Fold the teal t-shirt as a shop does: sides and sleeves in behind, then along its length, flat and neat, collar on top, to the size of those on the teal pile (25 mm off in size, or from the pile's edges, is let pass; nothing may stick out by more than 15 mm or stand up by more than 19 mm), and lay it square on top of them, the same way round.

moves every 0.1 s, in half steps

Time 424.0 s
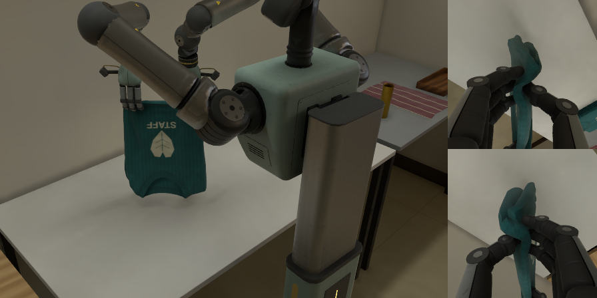C531 R479669596500599510496510401004t500492642i523507645m500514647r477508645e545574619 L433670598501599510504490599004t500508642i523493645m500486647r477493645e434581517

R543498548515480499500 L544498515512480500500
R544498546512478500500 L547498512512480500500
R544498542510478500500 L547498510512480500500
R547498540510480502500e541486517 L547498508510480500500m500512496
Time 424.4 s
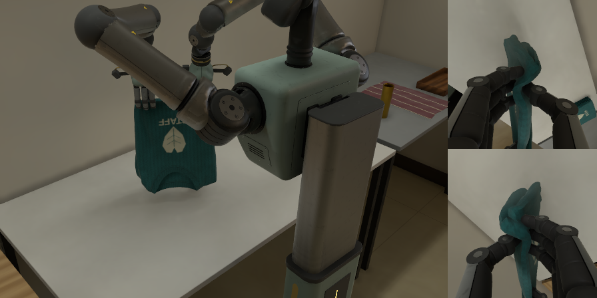C531 R488669607498598519512519403004t500492642i523507645m500514647r477508645e553570623 L443670601498598519489481598004t500508642i523493645m500486647r477493645e433583515

R547498538508480502500e545486518 L550498506508480502500
R547498538506480501500 L554498507506480501500
R548498535506480501500 L554498505506480501500
R548498535506480501500 L554498503504480501500
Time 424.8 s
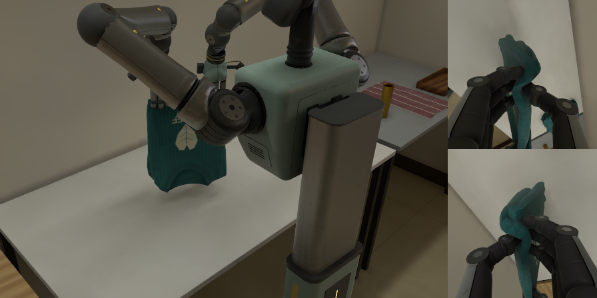C531 R497669615493597523526524407004t500492642i523507645m500514647r477508645e564568628 L453670603494597524474476594003t500508642i523493645m500486647r477493645e434582518

R547498530504480501500 L555498499504480501500e519486526
R548498526502482498500 L558500498502480500500
R548498524502482498500 L558498498502480500500
R548498524502482500500 L558498496502480500500
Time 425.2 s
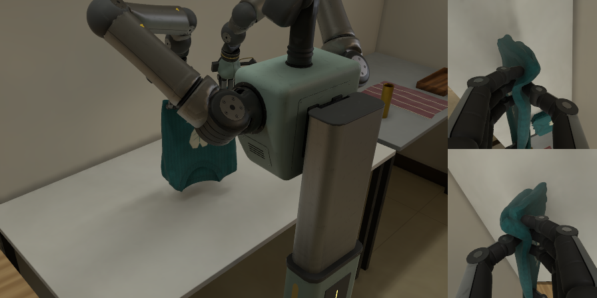C531 R506669621490597524538526411004t500492642i523507645m500514647r477508645e577568633 L464670604490597524462474589003t500508642i523493645m500486647r477493645e439579524

R546500524502482500500 L558498496500482500500
R547500520500482500500 L558498496498482500500
R545498518498482498500 L557500493498482500500
R543498517498482498500 L557500491498484500500
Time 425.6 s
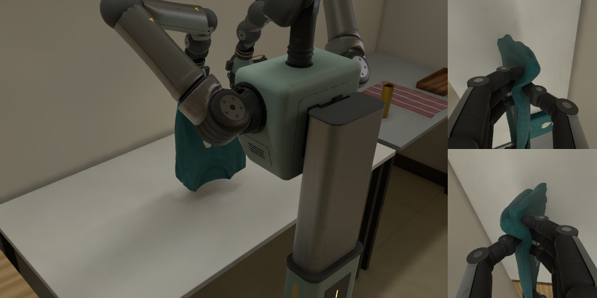C531 R515669626486596523550527418004t500493642i523507645m500514647r477508645e590571638 L477670603487597522450474582003t500508642i523493645m500486647r477492645e445576532

R542498515498484498500 L555498491498484500500
R542498513498486498500 L555498493498484500500e536486534
R540498512498486498500 L553498493498484498500e534488532
R537498510498484498500 L551498492498484498500
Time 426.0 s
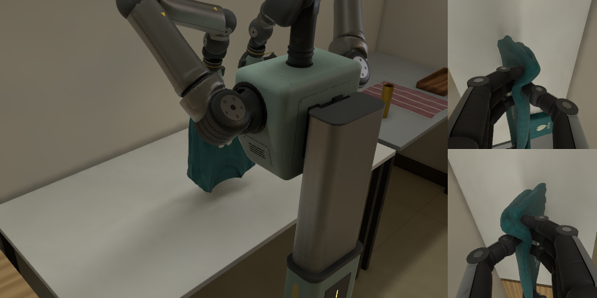C531 R526669631485597519561524425004t500493642i523507645m500514647r477508645e603574641 L490670602485597519439476575003t500508642i523493645m500486647r477492645e453573539

R535498509498486498500r500495498 L549498492498486498500
R533498509498488498500 L545500491496488497500
R531498507498488498500 L543500491496488497500
R529498506498488498500 L540498492496488497500
